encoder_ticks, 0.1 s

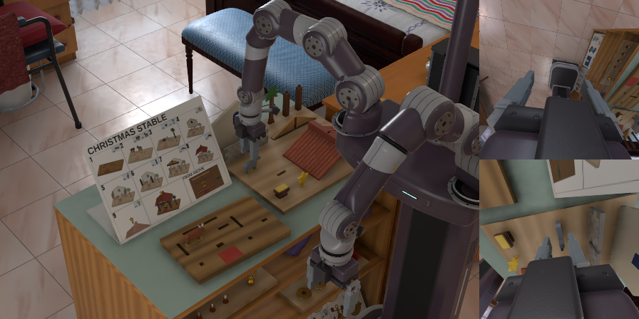R joints 79 48 28 96 1 8 -78, 127 -540 100, 0 -1 -100, -3 -100 1, 34. L joints -6 42 -1 95 0 44 5, 510 144 293, 0 0 -100, 0 -100 0, 94. Torso joints 829. Base. Camera 1380 829 1523, -52 -59 -62, -75 66 0
2950,2589,2364,3142,2055,2141,1161,34,1985,2529,2033,3127,2049,2551,2110,94,829,0,0,2048

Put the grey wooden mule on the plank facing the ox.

2950,2635,2371,3107,2055,2121,1162,34,1985,2529,2033,3126,2049,2551,2110,94,829,0,0,2048
